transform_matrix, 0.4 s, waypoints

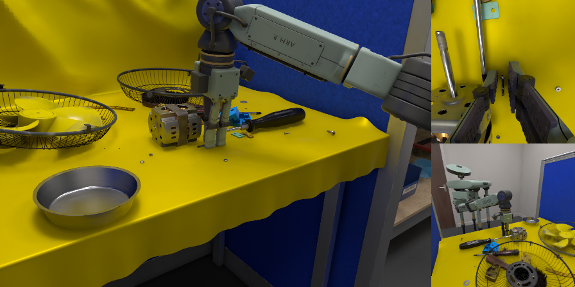R 531 638 20, 4 4 -100, -76 -65 -5, 15. Camera -207 534 307, 92 12 -38, 14 -99 3
matrix: 0.652 -0.758 0.039 0.531 -0.759 -0.651 0.037 0.638 -0.002 -0.053 -0.999 0.020; gripper: 0.015

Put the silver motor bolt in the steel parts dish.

matrix: 0.651 -0.758 0.040 0.531 -0.759 -0.650 0.037 0.638 -0.002 -0.054 -0.999 0.018; gripper: 0.000
